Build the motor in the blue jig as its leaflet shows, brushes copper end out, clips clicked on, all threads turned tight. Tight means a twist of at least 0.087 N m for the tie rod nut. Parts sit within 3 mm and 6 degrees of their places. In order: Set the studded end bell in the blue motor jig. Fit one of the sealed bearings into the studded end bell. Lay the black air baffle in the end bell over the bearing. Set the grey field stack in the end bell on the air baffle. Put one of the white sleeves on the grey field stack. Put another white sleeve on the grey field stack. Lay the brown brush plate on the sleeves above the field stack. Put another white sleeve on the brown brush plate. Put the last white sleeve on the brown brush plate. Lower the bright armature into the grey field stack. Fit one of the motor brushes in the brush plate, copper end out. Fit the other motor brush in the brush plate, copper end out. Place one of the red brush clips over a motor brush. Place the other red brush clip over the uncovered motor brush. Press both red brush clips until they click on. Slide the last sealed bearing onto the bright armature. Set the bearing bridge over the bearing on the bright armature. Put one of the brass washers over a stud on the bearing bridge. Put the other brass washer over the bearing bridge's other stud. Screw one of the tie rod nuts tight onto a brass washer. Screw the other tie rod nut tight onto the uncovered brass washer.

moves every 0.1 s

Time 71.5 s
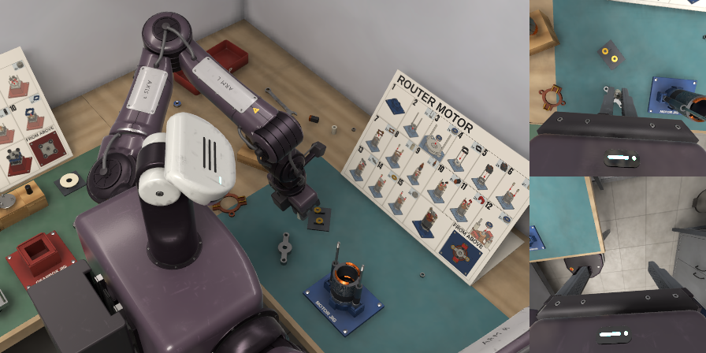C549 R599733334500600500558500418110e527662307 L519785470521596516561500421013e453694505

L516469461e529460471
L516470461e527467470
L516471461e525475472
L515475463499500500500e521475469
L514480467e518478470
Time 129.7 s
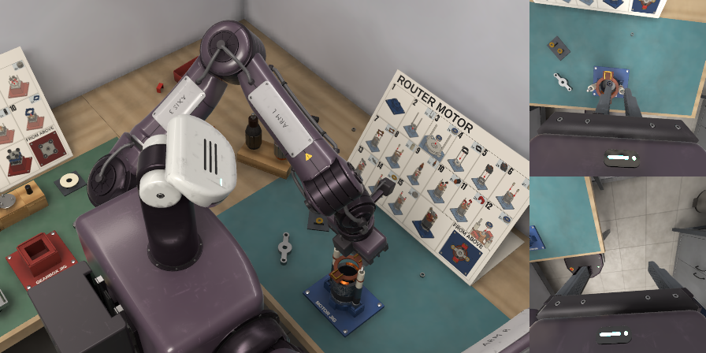C549 R599733334500600500558500418110e527662307 L544765432521596516562500421023e482674472

L485481540502500498519e466482516
L482491546502500498500e464488520
L481498549501501498500e466498526
L481502550501501498500e467505528
L481503551502500498500e467508526
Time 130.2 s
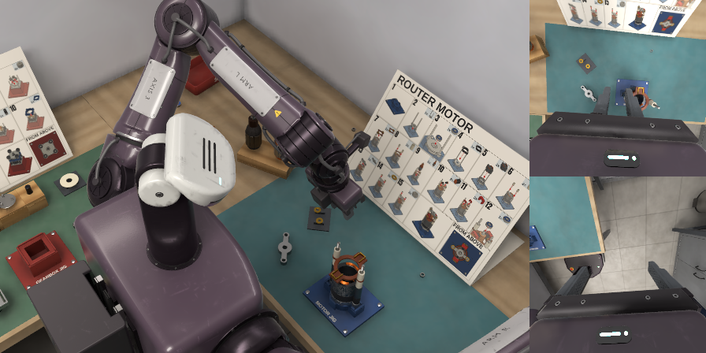C549 R599733334500600500558500418110e527662307 L536760457525595519561500421034e462670486

L481504551502499498500e466510524
L481504550502500498500e465512522
L480504550502500498500e464514520
L480505550502500498500e464516518
L481506550502500498500e466517516
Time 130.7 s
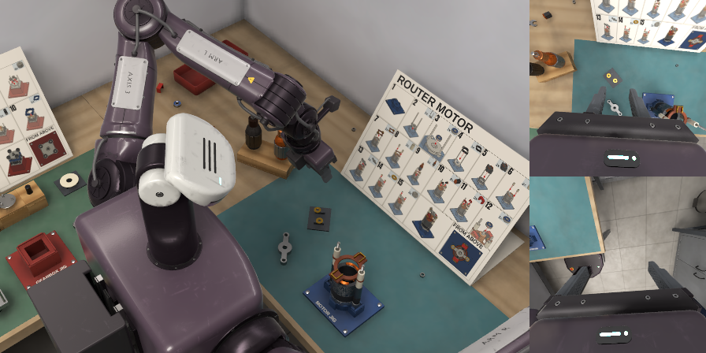C549 R599733334500600500558500418110e527662307 L526763485528593522561500421042e441677498

L482507551502500498500e467525517
L482507551502500498500e467530516
L481508550502500498500e468533514
L481507550502500498500e469533511
L481507549502500498500e473531507
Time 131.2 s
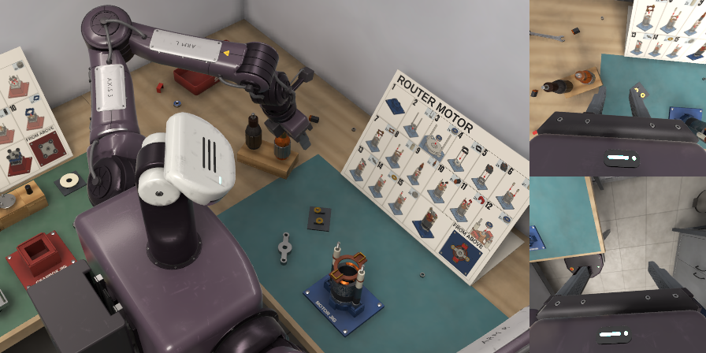C549 R599733334500600500558500418110e527662307 L517767513532592524561500421042e422693507

L482507547502500498500e477528504
L484507541502500498500e482524502
L489506530e489519502
L493504518501499499500e495510501
L496501508
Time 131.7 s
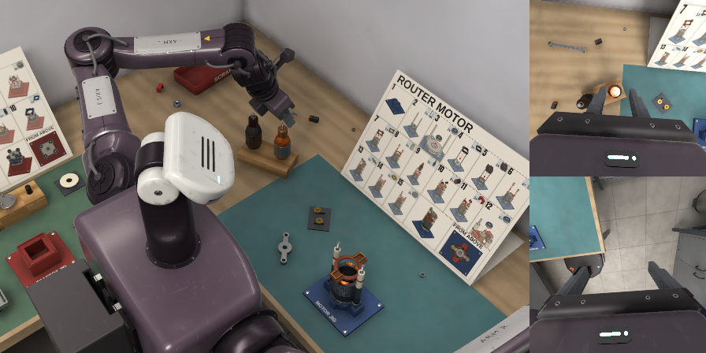C549 R598732335500600500558500418110e527662307 L510771533534590526561500421042e413705508

hold
hold
L500499499
hold
L500503500
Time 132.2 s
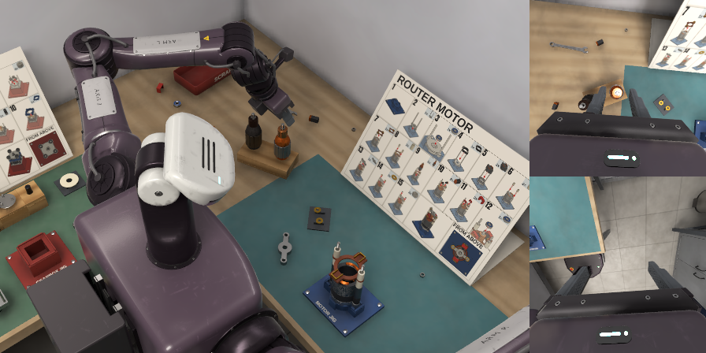C549 R598733334500600500558500418110e527662307 L510771533534590526561500421042e412705508

L500507500
L500513499501500500500
L500517499
L499517499e501509502
L499515500
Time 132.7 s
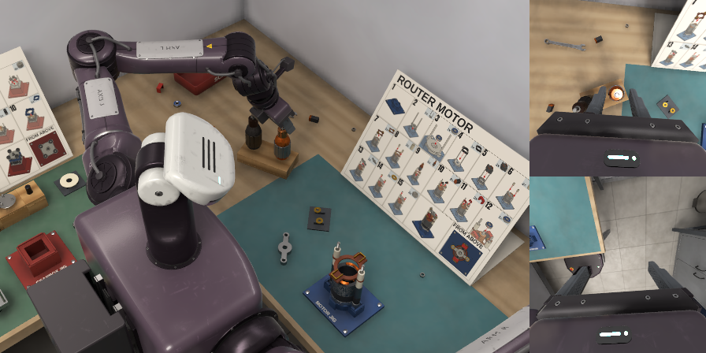C549 R598733334500600500558500418110e527662307 L510779533534590527561501421042e413708508

L499512500
L499507500
L499503499
hold
hold
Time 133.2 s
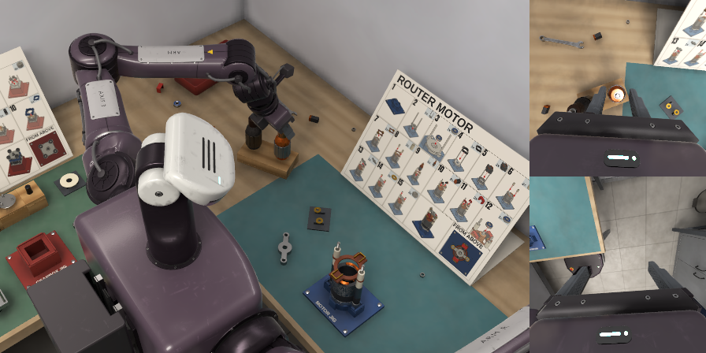C549 R598733334500600500558500418110e527662308 L510783533534590527561500421042e413709509

L499499500500501500460
L499499500500501499460
L499499499500500499460
hold
hold
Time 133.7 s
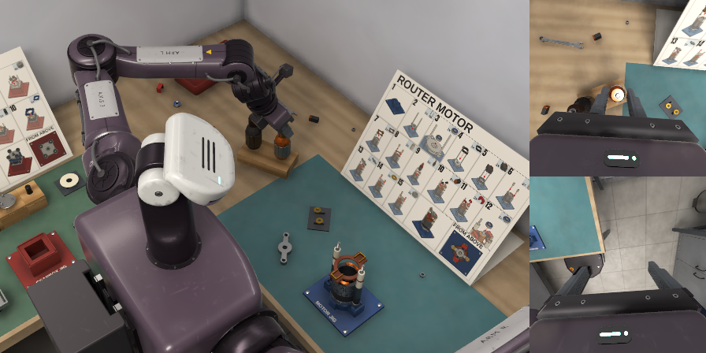C549 R598733334500600500558500418110e527662307 L510783533535590527561500421026e413710509

L499499500500500500467
hold
hold
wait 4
L499496499
L499492499
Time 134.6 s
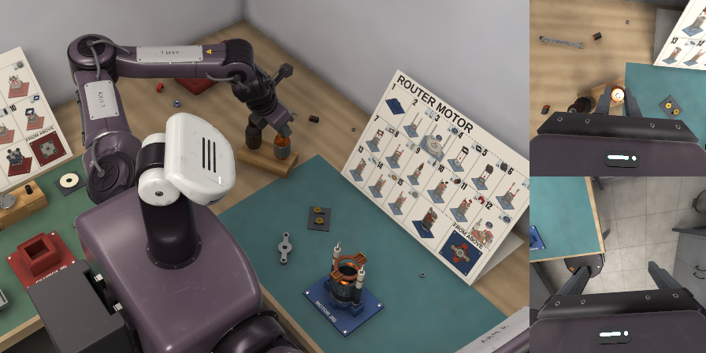C549 R599733335500600500558500418110e527662307 L510782533535590527561500421024e412710509

L500485499
L500479499
L501474495
L503474490
L509478480
